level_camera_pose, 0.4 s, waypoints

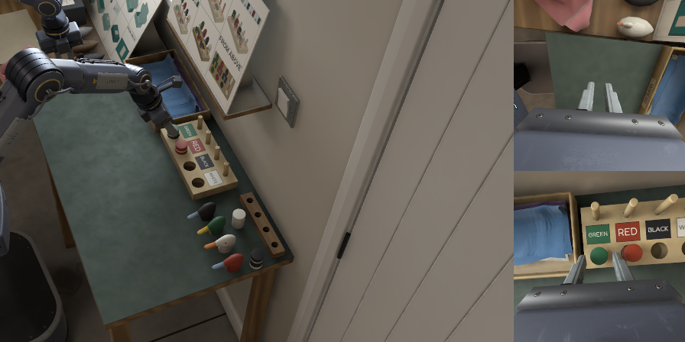R -102 1292 1223, 39 90 19, 43 0 -90, 46. L -405 1232 1372, 8 100 4, 90 -9 43, 18. Base. Camera 1362, 8 76 64, 99 -11 0
R475823556539590519543500410046 L399808593508600504590491543018 B500500500

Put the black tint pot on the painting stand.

R473819555
